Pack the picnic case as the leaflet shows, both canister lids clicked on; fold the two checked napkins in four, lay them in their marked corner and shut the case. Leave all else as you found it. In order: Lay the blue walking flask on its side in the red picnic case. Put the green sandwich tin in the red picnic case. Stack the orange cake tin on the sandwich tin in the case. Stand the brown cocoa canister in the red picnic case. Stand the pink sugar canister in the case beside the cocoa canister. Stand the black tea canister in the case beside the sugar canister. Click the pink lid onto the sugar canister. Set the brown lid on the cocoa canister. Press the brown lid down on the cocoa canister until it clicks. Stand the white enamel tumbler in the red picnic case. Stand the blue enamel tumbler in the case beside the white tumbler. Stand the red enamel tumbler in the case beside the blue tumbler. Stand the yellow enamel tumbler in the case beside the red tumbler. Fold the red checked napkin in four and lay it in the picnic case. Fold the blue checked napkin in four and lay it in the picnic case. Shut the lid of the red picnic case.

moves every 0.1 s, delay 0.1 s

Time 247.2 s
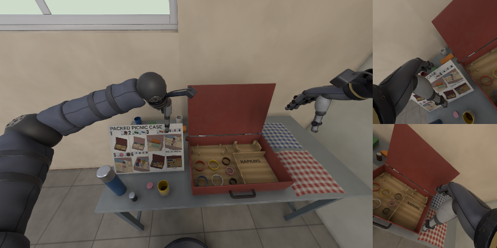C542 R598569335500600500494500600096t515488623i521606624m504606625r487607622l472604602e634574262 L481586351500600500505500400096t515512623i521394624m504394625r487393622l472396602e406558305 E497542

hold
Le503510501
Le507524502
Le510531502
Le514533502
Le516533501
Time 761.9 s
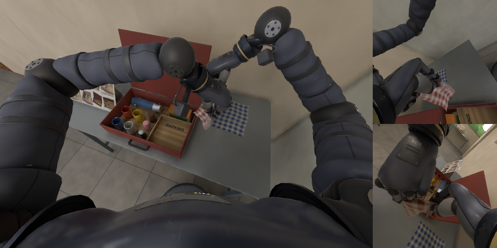C558 R524583337499600493401501517000t514540625i525548625m506550626r490543556l478542551e606575303 L522587314502598518401501510000t514459624i525451625m506458623r490457556l478458551e419553312 E497558

R503500500
R503500500 L502501498
hold
hold
hold
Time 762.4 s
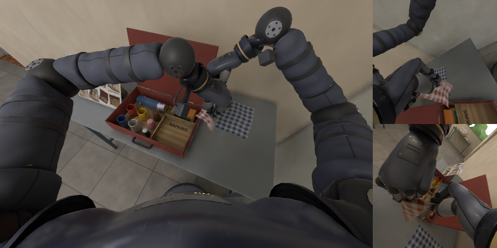C558 R525583337499600493401500517000t514540625i525548625m506550626r490543556l478542551e606576302 L522587314502598518401500510000t514459624i525451625m506458623r490457556l478458551e419553313 E497558

R499500500500500500500 L499500500
hold
hold
hold
hold
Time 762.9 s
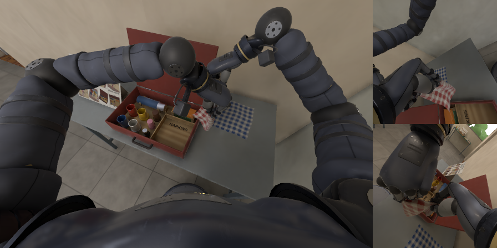C558 R525583337499600494401500517000t514540625i525548625m506550626r490543556l478542551e606576302 L522587314502598518401500510000t514459624i525451625m506458623r490457556l478458551e419553313 E497558

hold
hold
L500500499
hold
hold
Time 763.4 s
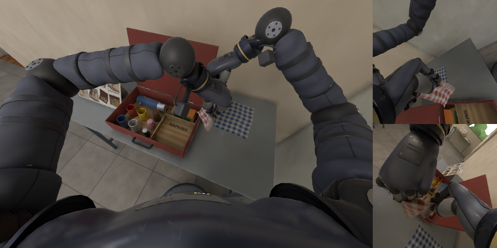C558 R525583337499600493401500517000t514540625i525548625m506550626r490543556l478542551e607576302 L522587314502598518401500510000t514459624i525451625m506458623r490457556l478458551e420553313 E497558

hold
hold
hold
hold
hold
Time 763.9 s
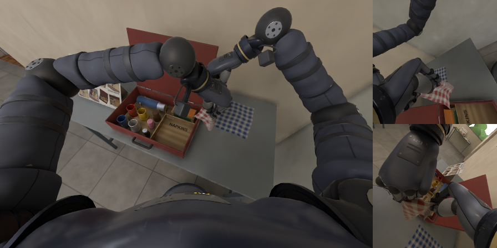C558 R525583337499600493401500517000t514540625i525548625m506550626r490543556l478542551e607576302 L523587314502598518401500510000t514459624i525451625m506458623r490457556l478458551e420553313 E497558

hold
hold
hold
hold
hold
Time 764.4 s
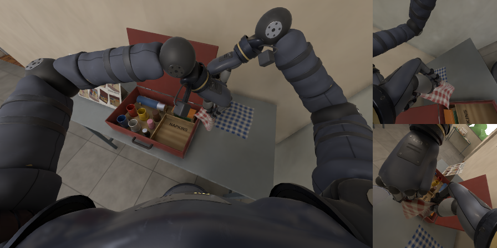C558 R525583337499600493401500517000t514540625i525548625m506550626r490543556l478542551e607576302 L523587314502598518401500510000t514459624i525451625m506458623r490457556l478458551e420553313 E497558

hold
hold
hold
hold
hold
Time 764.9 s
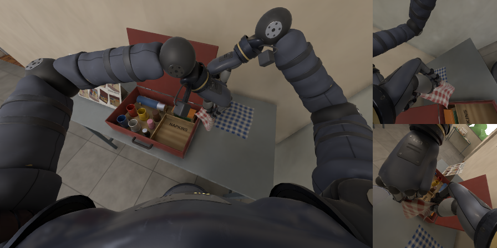C558 R525584337499600493401500517000t514540625i525548625m506550626r490543556l478542551e607576302 L523587314502598518401500510000t514459624i525451625m506458623r490457556l478458551e420553313 E497558

hold
hold
hold
hold
R498498501 L497499500
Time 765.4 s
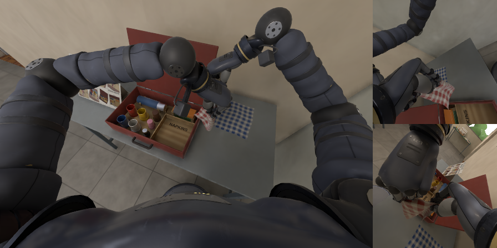C558 R525584337499600493401500517000t514540625i525548625m506550626r490543556l478542551e607576302 L523587314502598518401500510000t514459624i525451625m506458623r490457556l478458551e420553313 E497558

R495498501500501500500 L494497501500501499500
R491499503501501501500 L490496503
R488500506501502501500 L486497505499502499500
R484502508501503501500 L481498508499503499500
R480503509501503501500 L477498509499504498500
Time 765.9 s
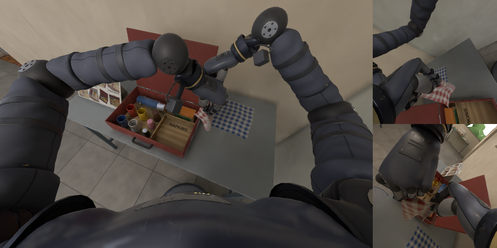C558 R520583338498600494402499519000t514540625i525548625m506550626r490543556l478542551e603576305 L518585315504598517401502513000t514459624i525452625m506457623r490457556l478458551e413554311 E497558

R478505510501503502500 L474499510499504498500
R476506510502504502500 L472500511499504498500
R473506511502504502500 L470500512500504498500
R472506511502505502500 L468501513500505498500
R471505511502505503500 L466502514499506497500
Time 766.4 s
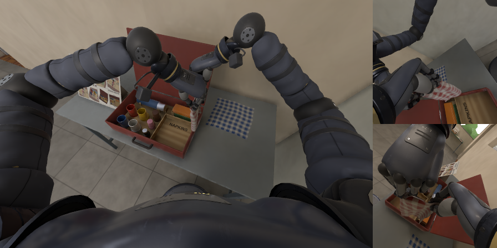C558 R507586344494600497404495526000t514540625i525548625m506550626r490543556l478542551e594578310 L503585321509598516402506520000t514459624i525452625m506457623r490457556l478458551e400559303 E497558

R471505512503505503500 L465503514499505497500
R470505512503505502500 L465504514499505498500e477506482
R470504512502505502500 L466504514499505498500
R471505512502505503500 L467506513499505498500
R472507511503505503500 L467508513499505498500
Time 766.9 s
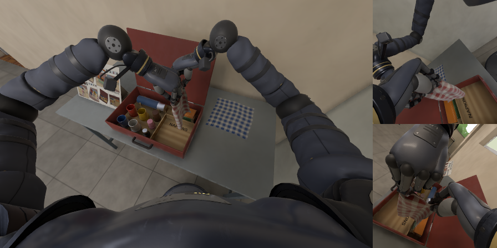C558 R491589351490599502407490535000t514540625i525548625m506550626r490543556l478542551e582580314 L485587329516598513405511530000t514459624i525452625m506457623r490457556l478458551e389564294 E497558

R474509510502504502500 L469509513499505498500
R476510510502504502500 L471510512499505498500
R478512509502504502500 L474512510500504498500
R480512508502503502500 L477513509500504498500
R483511506502503502500 L481511508500503499500
